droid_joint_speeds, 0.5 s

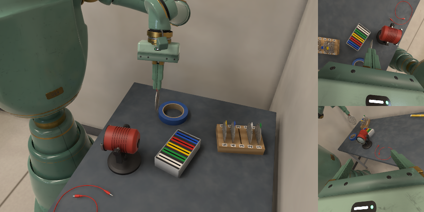R joints -5 25 36 132 -125 120 -77, 328 -272 248, 37 80 -46, 87 -48 -13, 110. L joints 59 50 -43 124 -145 119 -31, 431 198 258, 22 -26 -94, -78 -62 -1, 0. Torso joints 382. Base. Camera 915 -244 759, -55 51 -66, 68 74 1

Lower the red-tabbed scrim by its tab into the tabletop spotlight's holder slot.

[0.00, 0.00, 0.00, 0.00, 0.00, 0.00, 0.00, 0.00, 0.17, -0.21, -0.35, 0.36, -0.11, 0.03, 0.58, 1.00, 0.000, 0.000, 0.000, 0.000]
